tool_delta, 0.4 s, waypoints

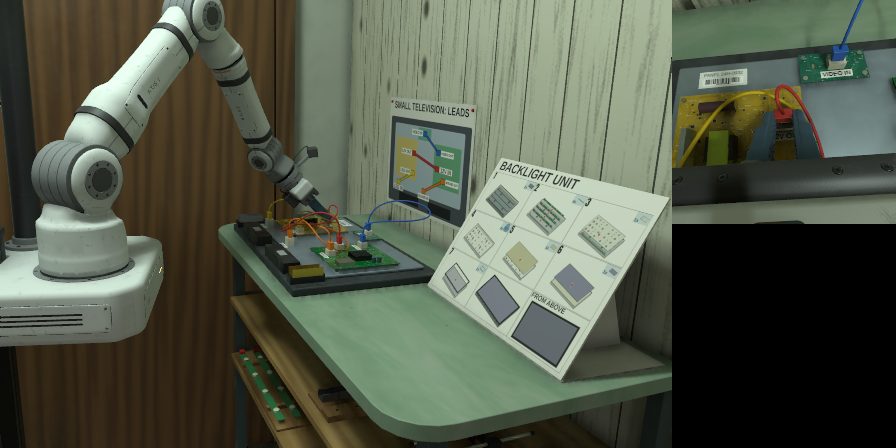R -20 354 1540, 65 72 24, 35 0 -94, 17. Base. Camera 426, 1 24 97, 100 -2 0

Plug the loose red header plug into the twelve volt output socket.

R492500508500500500483 B500500500
